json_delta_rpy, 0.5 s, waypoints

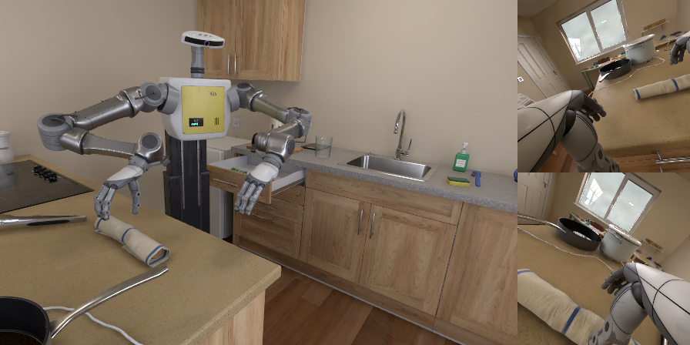R 517 -463 1002, 15 -13 -98, 31 -94 17, 82, tips 11 2 134, 25 100 135, 7 100 136, -11 100 131. L 713 -139 1032, -11 -29 -95, -59 79 -17, 82, tips 11 -2 134, 25 -100 135, 6 -100 135, -11 -100 131. Base. Camera 1456 -622 1400, -78 55 -28, 57 82 4

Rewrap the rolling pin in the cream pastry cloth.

{"right": {"position": {"x": 28.5, "y": 48.9, "z": -0.6}, "rotation": {"roll": 0.2, "pitch": -0.2, "yaw": 5.6}, "grip": 0.80, "thumb": {"thumb_x": -0.4, "thumb_y": -0.1, "thumb_z": 0.0}, "index": {"index_x": 0.0, "index_y": 0.2, "index_z": 0.0}, "middle": {"middle_x": 0.0, "middle_y": 0.2, "middle_z": 0.0}, "ring": {"ring_x": 0.0, "ring_y": 0.2, "ring_z": 0.0}}, "left": {"position": {"x": 0.2, "y": -0.3, "z": -0.3}, "thumb": {"thumb_x": -0.3, "thumb_y": -0.6, "thumb_z": 0.0}, "index": {"index_x": 0.0, "index_y": 0.4, "index_z": -0.1}, "middle": {"middle_x": 0.0, "middle_y": -0.6, "middle_z": 0.0}, "ring": {"ring_x": 0.0, "ring_y": -0.2, "ring_z": 0.0}}, "base": {"forward": 14.1, "left": 3.9, "turn_left": -5.4}}
